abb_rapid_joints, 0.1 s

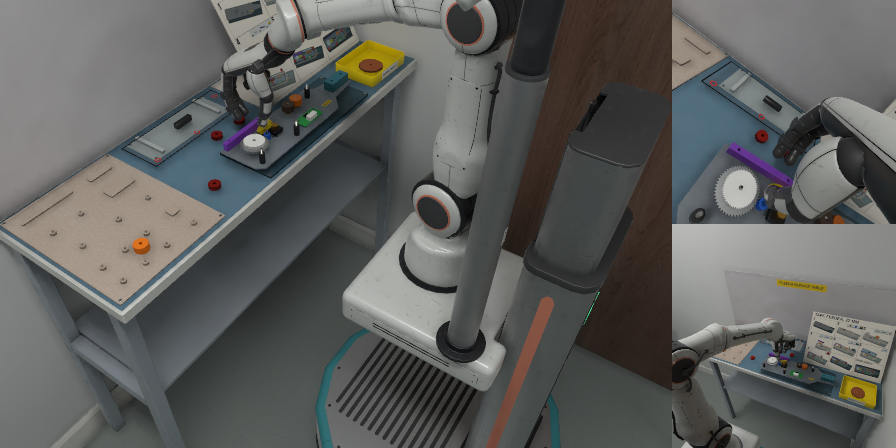R joints 9 -6 121 2 33 -25, 577 -38 73, -1 0 -100, 100 -1 -1, 40, tips 21 36 177, 34 97 178, 9 97 178, -14 57 94, -30 55 85. Torso joints 384. Base. Camera -232 810 872, 40 -59 -70, -83 -56 0
MoveAbsJ [8.9,-6.0,121.3,2.5,33.3,-24.8], vmax, fine, tool0;
g_MoveTo 40.0;
Set_thumb [21.1,35.8,176.9];
Set_index [34.0,96.8,178.4];
Set_middle [9.2,97.4,177.8];
Set_ring [-13.6,56.7,94.0];
Set_little [-30.2,55.4,84.7];
Set_torso [383.9];
Set_base [0.0,0.0,0.0];

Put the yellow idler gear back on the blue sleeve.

MoveAbsJ [8.2,-2.9,119.1,2.5,31.9,-23.6], vmax, fine, tool0;
g_MoveTo 40.8;
Set_thumb [21.2,35.8,176.9];
Set_index [34.0,96.9,178.4];
Set_middle [9.3,97.2,177.8];
Set_little [-29.8,55.4,84.8];
